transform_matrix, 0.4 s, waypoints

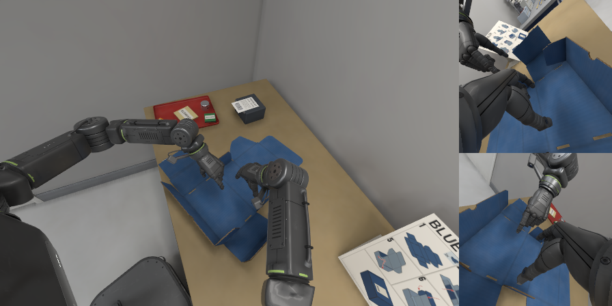R 592 -70 997, -1 -1 -100, 5 100 -1, 55, tips 13 -7 104, 13 84 105, 5 37 63, -8 33 56, -18 33 50. L 544 39 936, 4 -5 -100, -19 98 -6, 47, tips 13 2 103, 12 -80 105, 5 -36 63, -8 -34 55, -18 -32 50. Base. Camera 351 -241 1571, 40 42 -81, 75 -66 2
right matrix: -0.999 0.048 -0.011 0.592 0.048 0.999 -0.011 -0.070 0.010 -0.011 -1.000 0.997; gripper: 0.055; thumb: 0.013 -0.007 0.104; index: 0.013 0.084 0.105; middle: 0.005 0.037 0.063; ring: -0.008 0.033 0.056; little: -0.018 0.033 0.050
left matrix: -0.982 -0.186 0.036 0.544 -0.188 0.981 -0.049 0.039 -0.026 -0.055 -0.998 0.936; gripper: 0.047; thumb: 0.013 0.002 0.103; index: 0.012 -0.080 0.105; middle: 0.005 -0.036 0.063; ring: -0.008 -0.034 0.055; little: -0.018 -0.032 0.050
base: 0.000 0.000 0.000

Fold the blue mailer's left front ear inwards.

right matrix: -0.998 0.062 -0.006 0.589 0.062 0.998 0.000 -0.021 0.006 0.000 -1.000 0.882; gripper: 0.056; index: 0.013 0.086 0.105; ring: -0.009 0.033 0.056
left matrix: -0.896 -0.428 0.117 0.422 -0.443 0.871 -0.212 0.115 -0.011 -0.242 -0.970 0.918; gripper: 0.048; middle: 0.005 -0.037 0.063; ring: -0.008 -0.034 0.056
